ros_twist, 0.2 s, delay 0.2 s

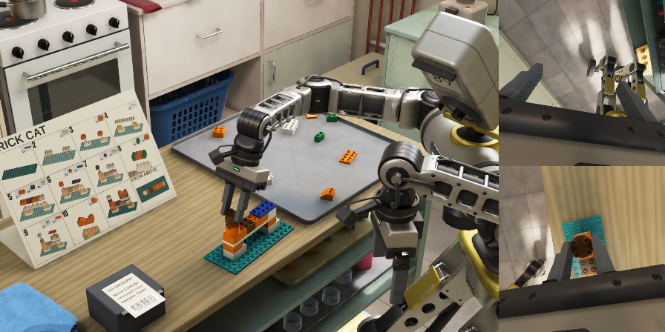R 551 -43 124, 25 25 -93, 72 -69 1, 29. L 318 377 283, 0 0 -100, 0 -100 0, 110. Base. Camera 631 1316 1081, -7 -85 -52, -100 9 0

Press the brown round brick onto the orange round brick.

right_twist: {linear: {x: -0.004, y: 0.001, z: -0.030}, angular: {x: 0.00, y: 0.00, z: 0.00}}
right_gripper: {position: 0.019}
left_twist: {linear: {x: 0.000, y: 0.000, z: 0.000}, angular: {x: 0.00, y: 0.00, z: 0.00}}
left_gripper: {position: 0.110}
cmd_vel: {linear: {x: 0.000, y: 0.000}, angular: {z: 0.00}}
